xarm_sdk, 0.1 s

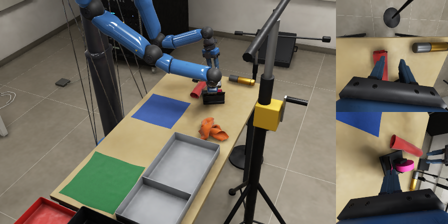R 621 -18 119, -29 55 -79, -35 70 62, 2. L 525 275 86, 20 0 -98, 96 -18 20, 40. Base. Camera 1190 -1476 1165, -40 69 -60, 89 46 -6
right.set_servo_cartesian([621.3, -18.2, 119.1, 141.7, -0.5, -152.9])
right.set_gripper_position(15)
left.set_servo_cartesian([524.6, 275.4, 85.7, 168.4, -2.3, 80.1])
left.set_gripper_position(358)
base.move(0.0, 0.0, 0.0)

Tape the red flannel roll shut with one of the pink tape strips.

right.set_servo_cartesian([621.6, -18.2, 119.7, 141.8, -0.4, -153.0])
right.set_gripper_position(3)
left.set_servo_cartesian([524.6, 275.4, 85.6, 168.4, -2.3, 80.1])
